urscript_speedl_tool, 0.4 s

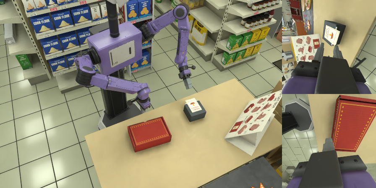R -3 1209 860, 0 100 -1, 56 -1 -83, 0. L 330 1224 1077, 27 58 -77, -19 82 54, 34. Base. Camera 2181, -1 77 64, 100 1 0

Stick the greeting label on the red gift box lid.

speedl(in_tool([0.000, 0.000, 0.000, 0.00, 0.00, 0.00]), a=5) # right
rq_move(255) # right
speedl(in_tool([0.002, 0.079, 0.119, 0.00, 0.00, 0.00]), a=5) # left
rq_move(164) # left
set_base([0.000, 0.000, 0.000])
